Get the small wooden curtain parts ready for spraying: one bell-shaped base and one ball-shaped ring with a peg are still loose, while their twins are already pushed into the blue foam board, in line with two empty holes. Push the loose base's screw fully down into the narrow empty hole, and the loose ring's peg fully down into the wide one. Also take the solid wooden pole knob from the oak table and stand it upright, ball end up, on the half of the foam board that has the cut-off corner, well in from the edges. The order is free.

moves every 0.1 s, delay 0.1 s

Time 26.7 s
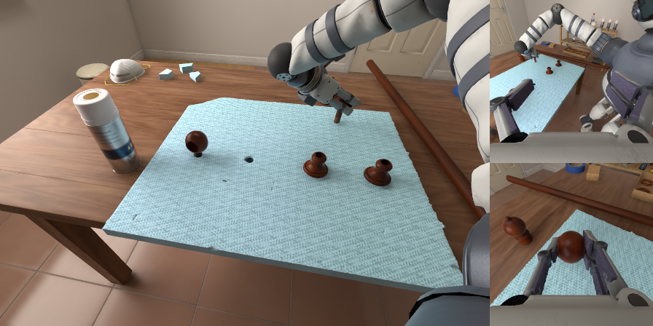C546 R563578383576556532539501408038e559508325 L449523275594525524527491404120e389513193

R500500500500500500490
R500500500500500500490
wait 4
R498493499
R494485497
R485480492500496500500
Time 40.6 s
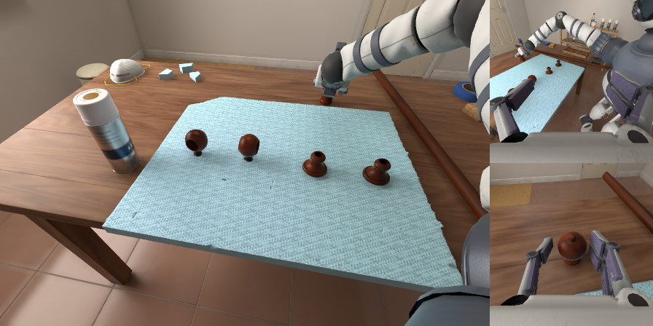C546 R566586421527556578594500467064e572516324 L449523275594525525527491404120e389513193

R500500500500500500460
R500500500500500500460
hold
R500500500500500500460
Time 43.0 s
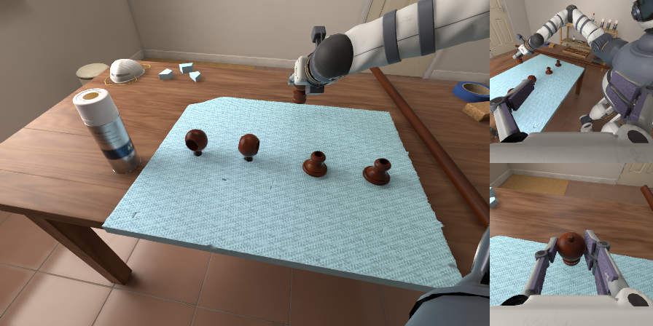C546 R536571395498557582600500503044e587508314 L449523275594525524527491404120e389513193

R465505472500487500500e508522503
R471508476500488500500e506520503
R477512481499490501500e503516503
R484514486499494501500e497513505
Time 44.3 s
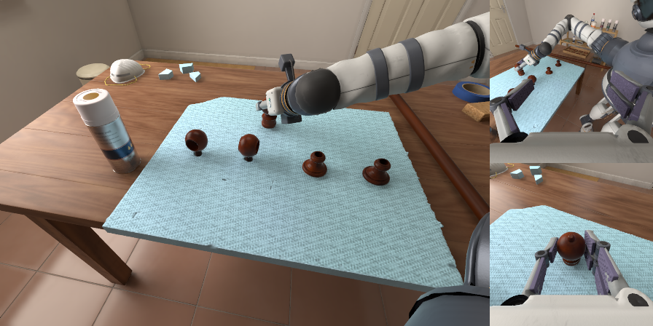C546 R516579378478557579596500526044e589519317 L449523275594525524527491404120e389513193

R500503500
R500502500
R500503500
R500500500500500500500
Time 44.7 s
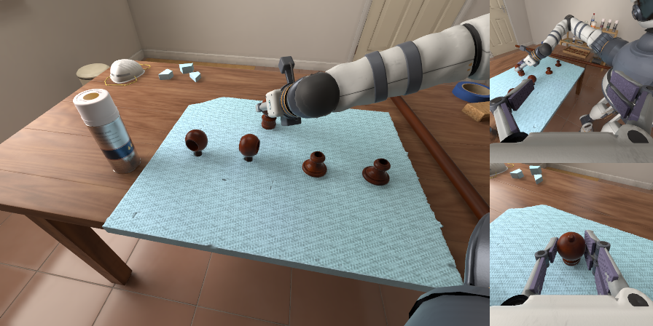C546 R516579378478557579596500526044e588520317 L449523275594525524527491404120e389513194

hold
hold
hold
hold
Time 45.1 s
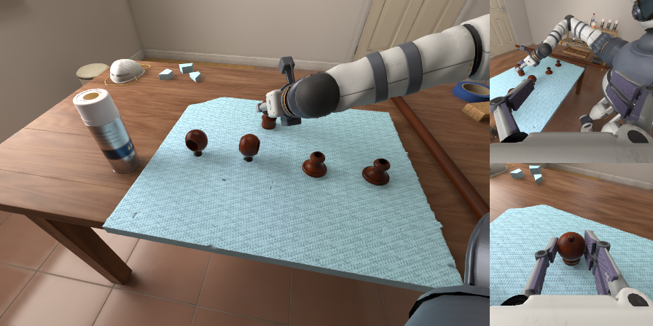C546 R516579378478557579596500526044e588519317 L449523275594525524527491404120e389513193

hold
R500500500500500500524
hold
hold
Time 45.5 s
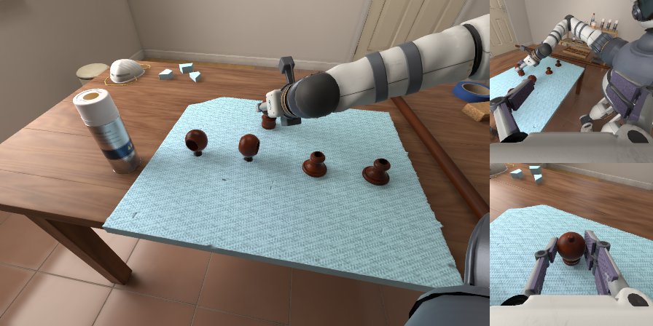C546 R516579378478557579596500526044e588520317 L449523275594525524527491404120e389513193

hold
hold
hold
hold
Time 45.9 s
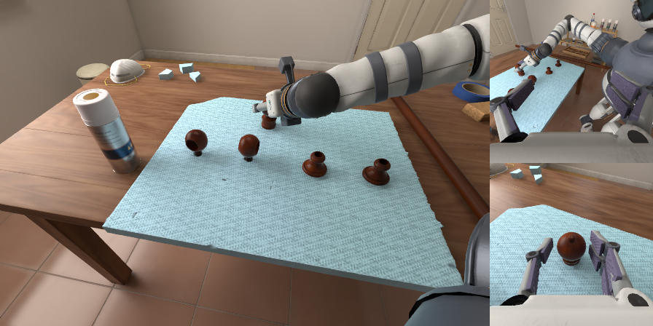C546 R516579378478557579596500526068e588520317 L449523275594525524527491404120e389513193

hold
R500492500
R500481500e505501496
R501468497e513505492
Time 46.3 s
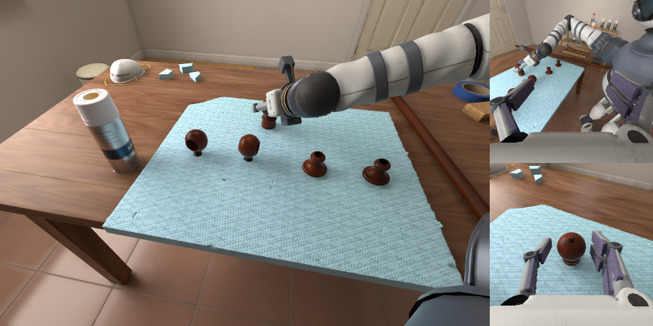C546 R516577378478557579596500526068e590519316 L449523275594525524527491404120e389513193

R502458494e514508491
R503454489e512509492
R503458485500500499500e511509494
R504467487e506505496
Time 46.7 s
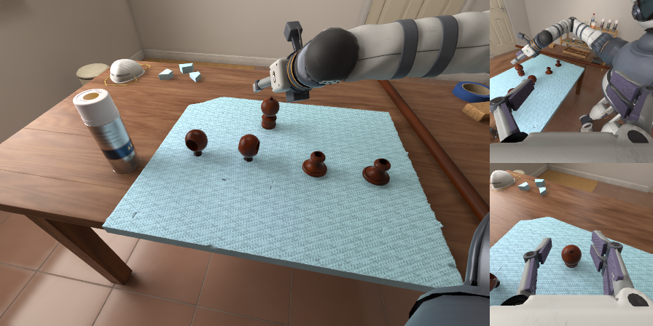C546 R517562375478557579596500527068e595522313 L449523275594525524527491404120e389513193

R503479491e504503498
R501490496
hold
hold
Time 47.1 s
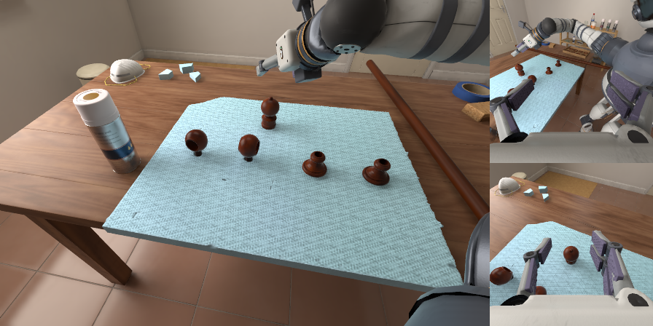C546 R518552371478557579596500527068e597524312 L449523275594525524527491404120e389513194

hold
hold
hold
hold
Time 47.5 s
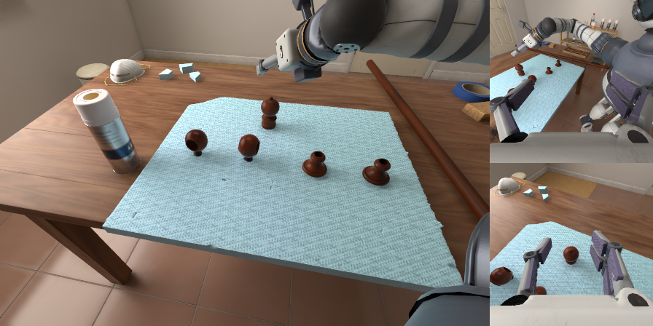C546 R518551371478557579596500526068e596524312 L449523275594525524527491404120e389513193

hold
hold
hold
hold
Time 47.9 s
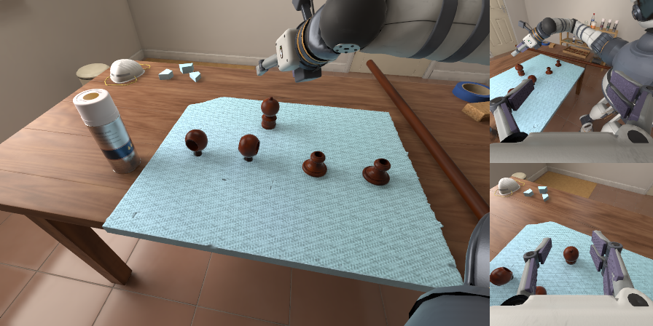C546 R518551371478557579596500526068e596524312 L449523275594525524527491404120e389513193

done
